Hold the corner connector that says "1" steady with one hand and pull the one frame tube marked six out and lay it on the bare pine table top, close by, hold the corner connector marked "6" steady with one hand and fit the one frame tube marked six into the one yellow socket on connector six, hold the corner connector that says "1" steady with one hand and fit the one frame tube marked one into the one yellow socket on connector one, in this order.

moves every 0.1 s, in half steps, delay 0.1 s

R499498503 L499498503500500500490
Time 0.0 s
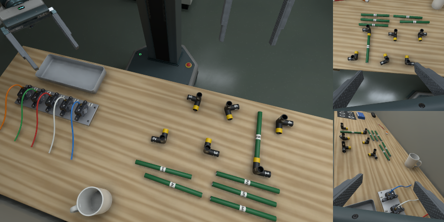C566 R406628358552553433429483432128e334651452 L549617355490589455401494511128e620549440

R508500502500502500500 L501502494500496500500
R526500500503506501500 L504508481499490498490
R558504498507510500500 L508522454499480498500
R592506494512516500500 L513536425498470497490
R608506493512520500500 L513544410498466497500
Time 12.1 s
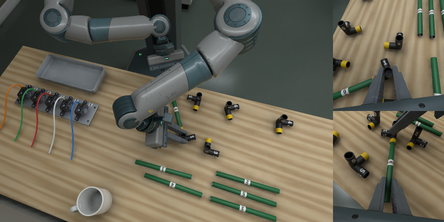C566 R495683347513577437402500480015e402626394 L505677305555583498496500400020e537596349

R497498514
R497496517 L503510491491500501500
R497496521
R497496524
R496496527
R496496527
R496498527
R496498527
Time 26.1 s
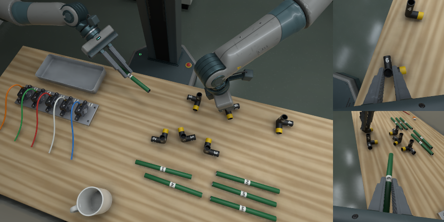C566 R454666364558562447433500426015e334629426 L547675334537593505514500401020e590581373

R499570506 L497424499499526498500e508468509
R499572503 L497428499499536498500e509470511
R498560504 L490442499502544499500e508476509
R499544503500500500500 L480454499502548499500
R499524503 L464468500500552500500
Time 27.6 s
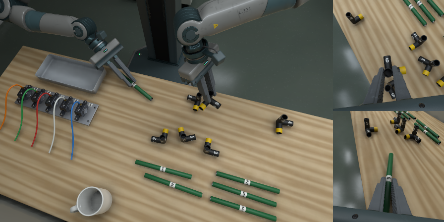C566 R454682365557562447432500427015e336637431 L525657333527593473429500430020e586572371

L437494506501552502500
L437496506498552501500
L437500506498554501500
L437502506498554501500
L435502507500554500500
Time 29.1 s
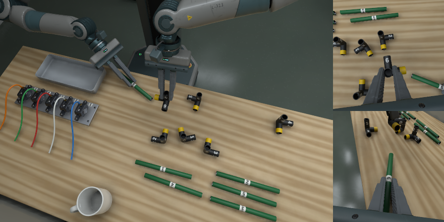C566 R454682365557562446432500427015e336637431 L488660336488593464405500530020e576571364

L471530507500554500500
L483538507500552500500
L492550506498544501500
L494558506498536501500
L496562505498524501500e498528497
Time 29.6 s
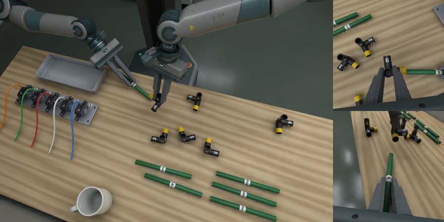C566 R454682365557562447432500427015e336637431 L483667337477593470421500561020e578575365

L498560504500514500500
L499546503
L499530503
L499518503
L499510503
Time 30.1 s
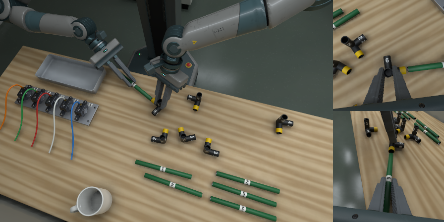C566 R454682365557562446432500427015e336638431 L483677337475593472426500567020e577579364

L499506503
hold
hold
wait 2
R502498499
R505498497e504490492
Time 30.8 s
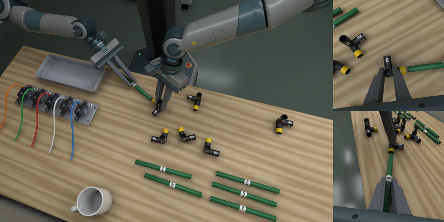C566 R454682365557562446432500427015e336638431 L483678337475593472426500567020e577579364

R508498494e507490488
R510498493e508492487
R512498492e509498489
R511498491
R511498491
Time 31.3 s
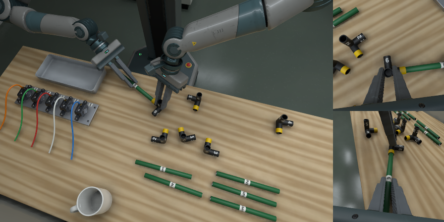C566 R456681363558562447432500427015e338637429 L483678337475593472426500567020e577579364

R511498491
hold
R503498498
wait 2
R505498497499500498500 L498506504
R507498493 L496508505501500502500
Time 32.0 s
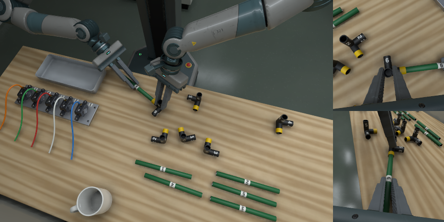C566 R457681362558562447432500427015e339637428 L483678337475593472426500567020e577579364

R511498491 L496510508
R514496488 L494510509504500502500
R516496487 L492512510505502504500
R514496488498500497500 L491514511
R514496488 L490514514505502504500
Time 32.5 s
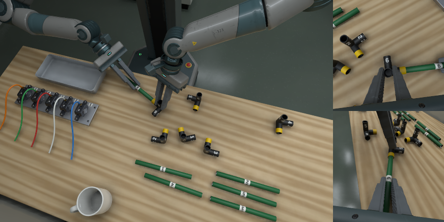C566 R459681360558562447432500427015e341637426 L483678337474592472426500567020e577579364

R517496486 L487516516506502506500
R519494482496500498500
R523494480
R526494478 L485516517
R528494477
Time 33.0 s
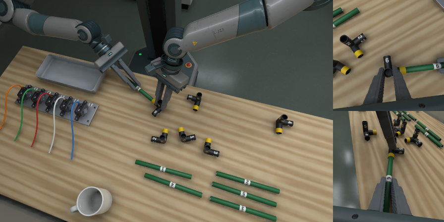C566 R460681359557562447432500427015e342637425 L483678337474592471426500567020e577579364

R526494478 L485516517508502504500
R528494477 L483516518
R528494477
hold
R521494484 L486512519506502506500
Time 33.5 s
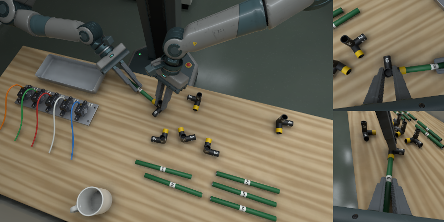C566 R461682358557563447432500427015e344637424 L483678336475592471426500567020e577579364

R513494491e503502498 L489508517504502502500
R506494498497498495500e498500501 L492504513
R501494502e495498503 L495500511503500501500
R501494504
R501494504496500498500 L497500509
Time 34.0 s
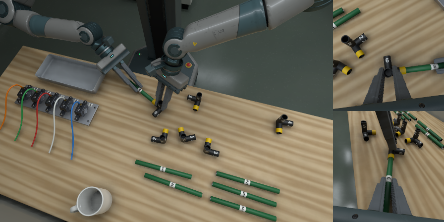C566 R461682358557563447432500426015e343637424 L484678336475592471426500567020e577579364

hold
hold
hold
hold
R501496502 L499500506501500497500
R499496503 L501502504
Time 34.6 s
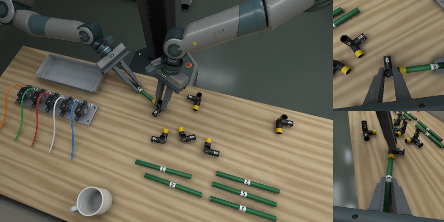C566 R461682359557563447432500426015e343637424 L483678337475592472426500567020e577579364

R498496504499500498500 L499502503499500498500
L501504502499500498500
hold
R498496504
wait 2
R498496501 L499502503
R500496500498500497512 L498500504502500499516
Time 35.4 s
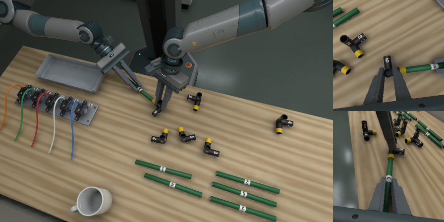C566 R461682359557563447432500427015e343637424 L483678337475592472426500567020e577579364

hold
hold
L498496504
R499496503 L499494503
R498484504 L501484504
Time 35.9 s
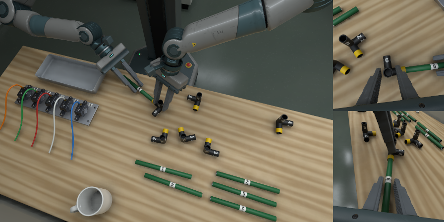C566 R461681358558562447432500426027e343637425 L483678337475593473426500567036e577579364

R496466508 L501472504498498501500
R489438512 L503454505497490499500
R483416518e475446483 L505442504494482499500
R481414518501500502500e473440482 L505442497494470499500
R483430518e477448484 L506450487493462497500
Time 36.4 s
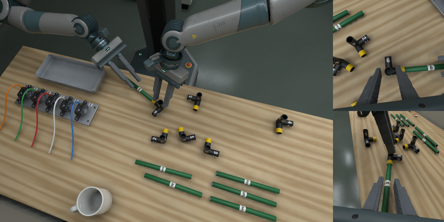C566 R459670360558562446432500427027e339631423 L484670337477592469421501561036e578576364

R489456512 L502464470492454498500
L499476458491452497500
L497484449491450497500
L498488446491450497497
L498490446491450497500
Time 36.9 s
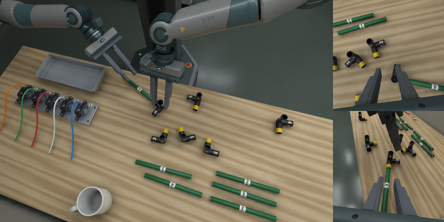C566 R458665361557562447432500427027e338627422 L484665329491591459406505533036e570575360

L498490446491450497500
L499490443491450497500
L500490445491450497500
L500490445489452498500
L498490446489452498500e436500475
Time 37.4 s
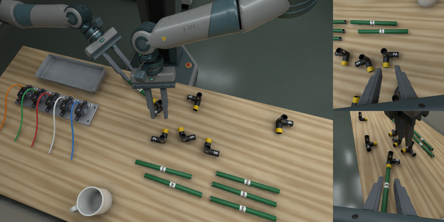C566 R458665361557562447432500427027e338627422 L484664318507588453400508499033e559575355

L498490446489452498500
L499490448491450497500
L497492449491450497500
L499494448491450497497
L499498451491450497500
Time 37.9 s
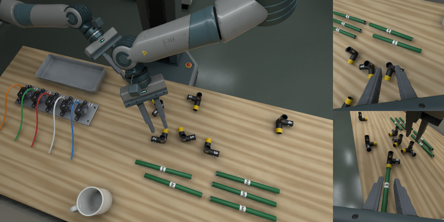C566 R457665362557562447432500427027e338627422 L484662307525585454407509465030e546576351

L500500450489450498500
L499502451489452498500
L499502451489452498500
L499504451491452497500
L499502451491450497500
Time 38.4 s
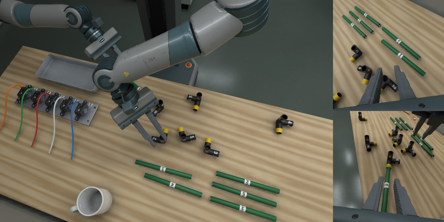C566 R457665362557562447432500427027e338627422 L484663296541582460424507436030e533580348

L497502452491450497500
L497504452489450498500e411526496
L498504453489452498500e408528498
L498502453489452498500e403532502
R501496502 L496500454489454498500e398536505
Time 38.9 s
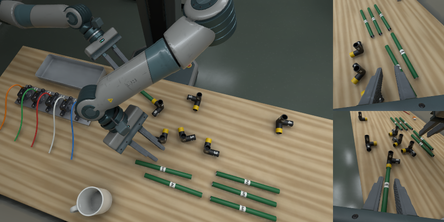C566 R457665362558562447432500426027e338627422 L484665286555579472450504414030e516585347

L497502459491456497500e396538513
L498504468492464498500
L497500478494474499500
L500500488494484499500
hold
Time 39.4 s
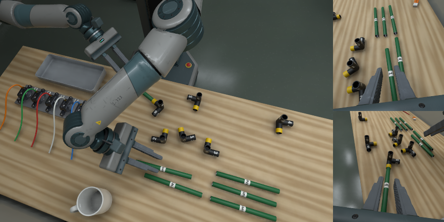C566 R457665361558562447432500427027e338627422 L483665280561577483472501404030e501590349

L500498500497498499500
hold
hold
L502498503
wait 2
R504498502
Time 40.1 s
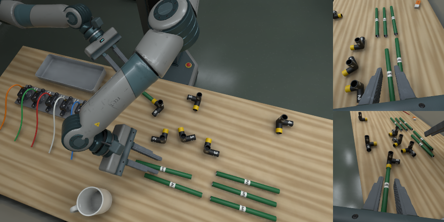C566 R457665362558562447432500426027e338627422 L483665279562577482473500404030e500590349

hold
hold
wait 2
L504510502
L506524501
L510548501
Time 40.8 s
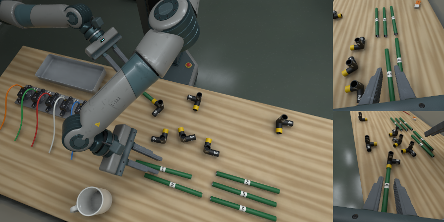C566 R458665362558562447432500426027e338627422 L483667279562577482473500404030e500591349

L514568500
L516574499
L516572499
L512554500
L508536502
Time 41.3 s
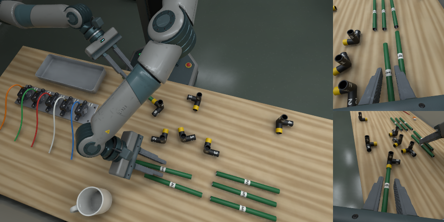C566 R458665362558562447432500426027e338627422 L486680278562577483473500404030e498600351

hold
hold
hold
L502498503500500500470
hold
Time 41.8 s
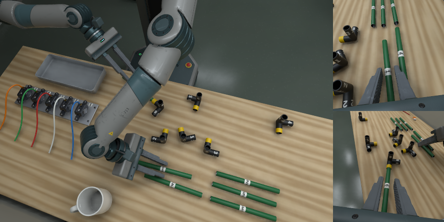C566 R458665362558562447432500426027e338627422 L486682278562577482473500404025e498602351

hold
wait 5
L503496505
hold
hold
hold
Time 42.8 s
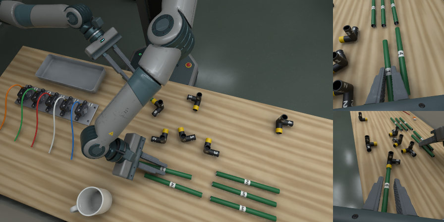C566 R458665362558562447432500426027e338627422 L487682278562577483473500404015e498602351

hold
L502484503
L502468503500502500500
L502440503500506500500e522454490
R502498499500500500503 L504418507500510500500
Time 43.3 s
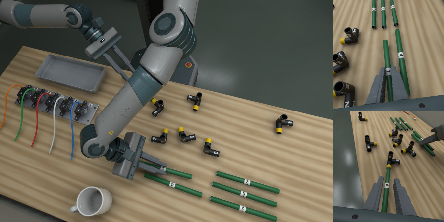C566 R458665361558562447432500426027e338627422 L487679278562577482472500404015e500599350

R503496486500498500500 L517410515500520500500
R505496471500496500500 L530416528501528502500
R511494445499492503500 L550436546502534499500
R515494421499488503500 L565456562502538499500
R520490396502486503500e532430436 L577472576502540499500
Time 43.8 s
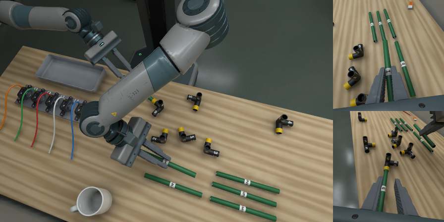C566 R459664354559563449435500424030e340623418 L492664284557576470454499411015e522584347

R519492377502484503500e543414426 L586480587503544501500
R522488363502482503504e557406419 L586484597503546501500
R521486357502482503500e569404419 L577488605503546501500
R520484353501482504500 L553494613502548499500
R519484351499484503500 L520500621502548499500
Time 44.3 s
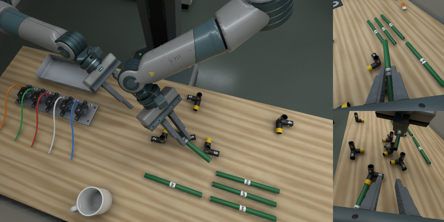C566 R464663328563565458445500417034e351606403 L508661302545576454429499430015e553577353

R522484351499484503504 L490506626502548499500e556494520
R523484358499484503500 L471508630502546499500
R535488379501482502500 L459512630502546499500
R557496412501482502500 L454514631500548500500
R585504451502480503503 L456522625500548500500
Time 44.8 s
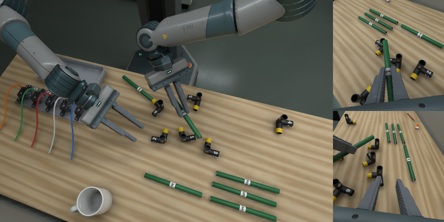C566 R469661301567567467455500411038e374606392 L503663326528576442410500456015e561577356

R614510492501482504500 L461534607500544500500
R633514520501482504500 L469546583502538499500
R640518535501482504500 L478554550502528499500
R630516537501484504500 L487552528500518500500
R605512532499488503500 L493540512
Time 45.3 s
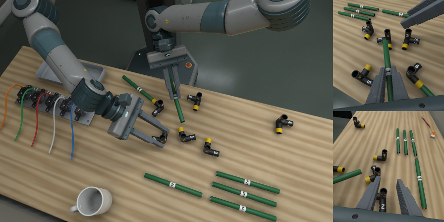C566 R494664302569569476467500406041e399607388 L498672341514576437402500479015e559585355

R574508525501492502500 L497526507500504500500
R540502517 Le496502498
hold
R503498505
hold
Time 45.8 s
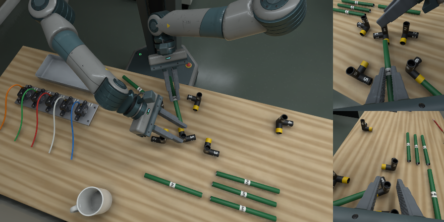C566 R503665304569569479471500404041e407608387 L497675341513576437402500481015e558587354

hold
hold
hold
L498498501
R497496507 L496498501
hold
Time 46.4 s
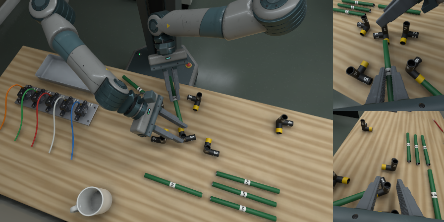C566 R504665304569569479471500404041e407608387 L497675341513576437402500480015e558586354

hold
hold
hold
R499504503
R501514502
R504532502
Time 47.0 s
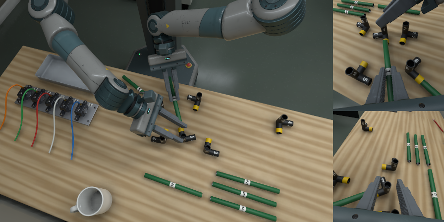C566 R504666305569569479471500404041e407609388 L497675341513576437402500481015e558587354

R506544501
R507546500
R507542500
R506532501498500501500
R504520502
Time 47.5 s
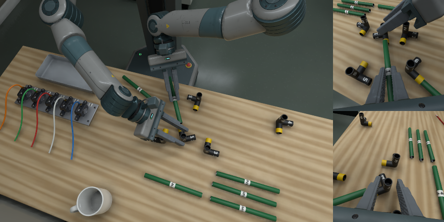C566 R505675304569569479471500404041e413613389 L497675341513576437402500480015e558587354

hold
R498504504
hold
R498498504500500500460
hold
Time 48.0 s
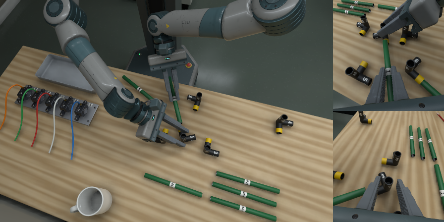C566 R505676304569570479471500404023e414614389 L497675341513576437402500481015e558587354

hold
hold
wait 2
R499498506 L498504501
R499502506 L498512501
L496524501
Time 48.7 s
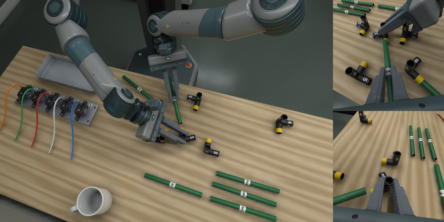C566 R505676304569570479471500404020e414614389 L497676341513576437402500480015e558587354

L496532501
L496532501
L496524501
hold
hold
